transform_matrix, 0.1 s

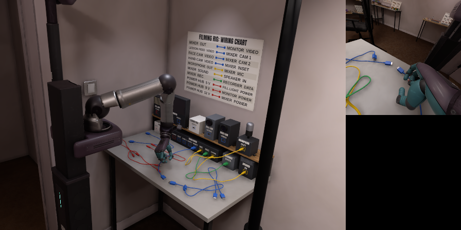R 400 -158 54, 9 -41 -91, -98 -20 -1, 12, tips 18 28 107, 17 66 108, 6 44 74, -10 40 66, -21 39 59. Base. Camera -594 -1186 858, 66 67 -34, 72 -69 5
matrix: 0.177 -0.980 0.093 0.400 -0.890 -0.200 -0.409 -0.158 0.420 -0.011 -0.908 0.054; gripper: 0.012; thumb: 0.018 0.028 0.107; index: 0.017 0.066 0.108; middle: 0.006 0.044 0.074; ring: -0.010 0.040 0.066; little: -0.021 0.039 0.059
base: 0.000 0.000 0.000

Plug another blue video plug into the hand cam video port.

matrix: -0.077 -0.996 -0.035 0.350 -0.911 0.085 -0.403 -0.170 0.404 0.001 -0.915 0.045; middle: 0.006 0.043 0.075
